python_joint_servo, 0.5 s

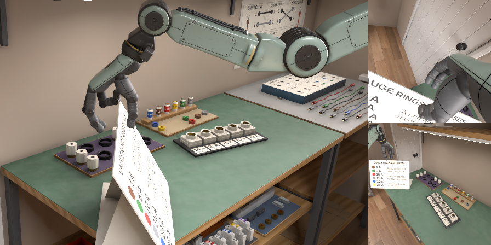R joints -42 54 52 -3 -80 6, 644 521 287, -16 -12 -98, 80 57 -20, 51, tips 19 21 148, 31 91 149, 9 91 149, -13 48 79. Torso joints 824. Base. Camera -92 1239 723, 55 -74 -38, -78 -62 8
arm.servo_j([-0.732, 0.942, 0.906, -0.051, -1.401, 0.106])
arm.gripper.move(0.051)
arm.move_thumb(0.019, 0.021, 0.148)
arm.move_index(0.031, 0.091, 0.149)
arm.move_middle(0.009, 0.091, 0.149)
arm.move_ring(-0.013, 0.048, 0.079)
torso.move(0.824)
base.move(0.000, 0.000, 0.000)

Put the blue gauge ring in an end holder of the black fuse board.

arm.servo_j([-0.741, 0.803, 1.255, -0.076, -1.416, 0.105])
arm.move_middle(0.008, 0.090, 0.149)
